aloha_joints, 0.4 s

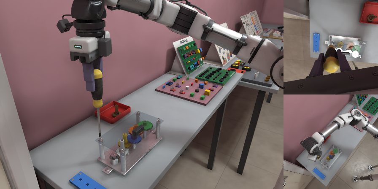R joints -21 107 -78 81 -76 104 -113, 491 498 1058, 2 1 -100, 62 -78 1, 33. Torso joints 591. Base. Camera 12 692 1275, 73 -52 -44, -58 -82 1
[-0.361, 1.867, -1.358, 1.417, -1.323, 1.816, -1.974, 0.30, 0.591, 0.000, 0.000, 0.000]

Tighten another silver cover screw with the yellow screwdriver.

[-0.359, 1.859, -1.367, 1.425, -1.329, 1.806, -1.953, 0.21, 0.591, 0.000, 0.000, 0.000]
